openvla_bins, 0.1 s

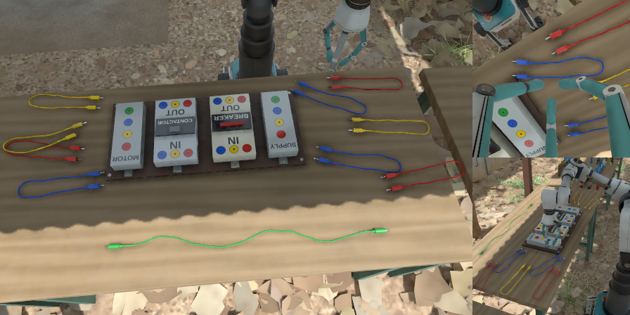R 284 -271 930, 2 44 90, 57 73 -37, 26, tips 0 -19 200, 17 9 200, -17 9 200. Base. Camera 876, -2 -44 -90

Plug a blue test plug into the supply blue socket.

125 128 138 128 142 157 37 128 128 128 128 128 128 128 128 128 128 128 128
